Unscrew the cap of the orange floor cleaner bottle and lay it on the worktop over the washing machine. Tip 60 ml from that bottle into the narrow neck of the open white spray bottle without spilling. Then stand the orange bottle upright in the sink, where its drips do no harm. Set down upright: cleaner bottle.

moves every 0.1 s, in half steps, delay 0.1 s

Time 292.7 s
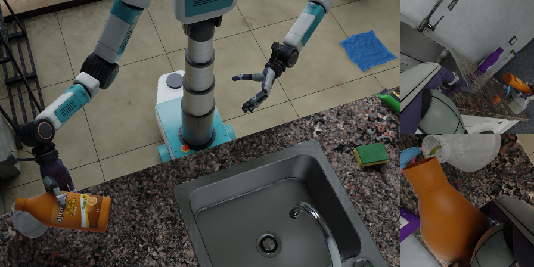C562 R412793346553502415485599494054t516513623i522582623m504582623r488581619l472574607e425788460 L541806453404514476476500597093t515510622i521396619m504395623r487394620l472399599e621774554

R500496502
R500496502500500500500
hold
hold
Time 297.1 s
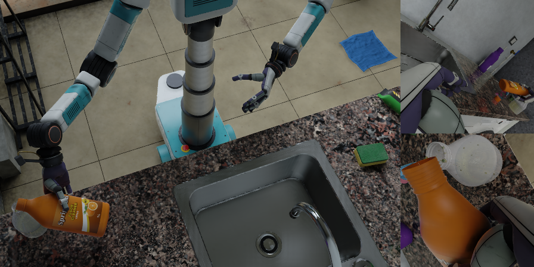C562 R410800346551516415463593495054t516513623i522582623m504582623r488581619l472574607e424789463 L541806453404514476476500597093t515510622i521396619m504395623r487394620l472399599e621774554

hold
hold
R500496502499500506500
R498496502501500514500
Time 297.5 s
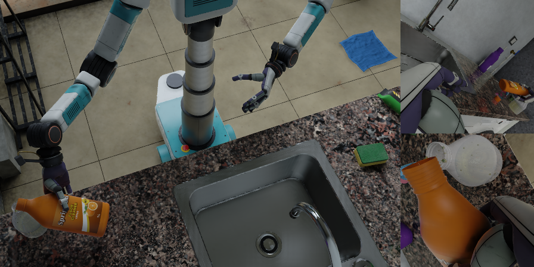C562 R410800346550517415461592495054t516513623i522582623m504582623r488581619l472574607e424789463 L541806453404514476476500597093t515510622i521396619m504395623r487394620l472399599e621774554

R498494502501502524500
R502492502501500531500
R517490504499494533500e488500511
R535484508499488533500
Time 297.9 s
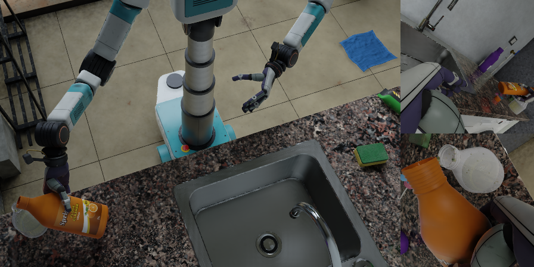C562 R412800346546531417439579495054t516513623i522582623m504582623r488581619l472574607e422789464 L541806453404514476476500597093t515510622i521396619m504395623r487394620l472399599e621774554

R548478512499482531500
R554474512498478529500
R556476514498478527500
R558476513496478528500
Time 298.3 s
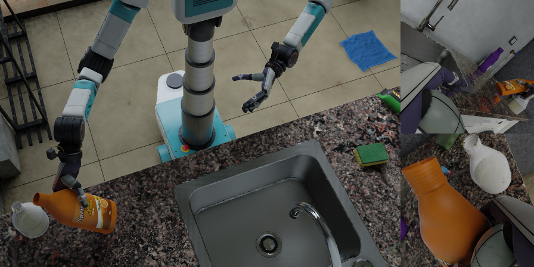C562 R423796349550540423425565485054t515513623i522582623m504582623r488581619l472574607e421789467 L541806453404514476476500597093t515510622i521396619m504395623r487394620l472399599e621774554

R563476514494476526500
R570480517493474524500e488496509
R576484518493470522500
R578484519490468519500
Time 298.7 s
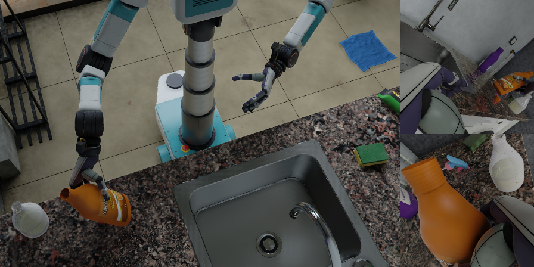C562 R438793352555547431418548467054t515513623i522582623m504582623r488581619l472574607e419789469 L541806453404514476476500597093t515510622i521396619m504395623r487394620l472399599e621774554

R581488521489468515500
R585490522489468513500
R587490521488466511500e495500505
R587492521488466509500e493496504
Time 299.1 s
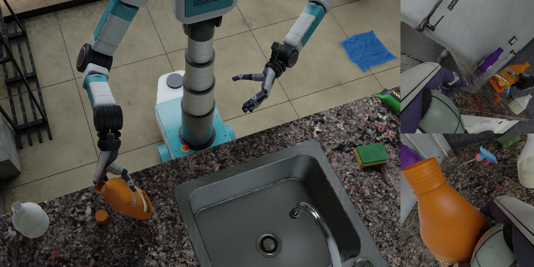C562 R457792356565549442425535444054t515513623i521581623m504582623r488581619l472573607e419790471 L541806453404514476476500597093t515510622i521396619m504395623r487394620l472399599e621774554

R585492522486466509500e496496501
R585490522486466509500e499496496
R587490521488466509500e500496490
R586490519488466509500
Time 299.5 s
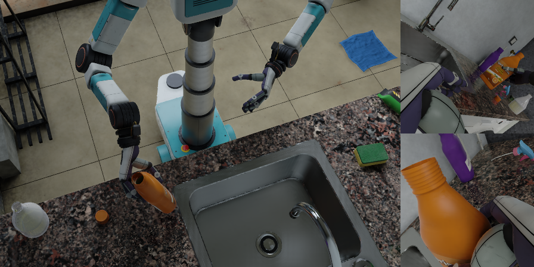C562 R476791361574549455439523424054t515513623i521581623m504582623r488581619l472573607e419789470 L541806453404514476476500597093t515510622i521396619m504395623r487394620l472399599e621774554

R586492519488466511500
R586492519486466511500
R589492521488466509500
R592492518489464507500
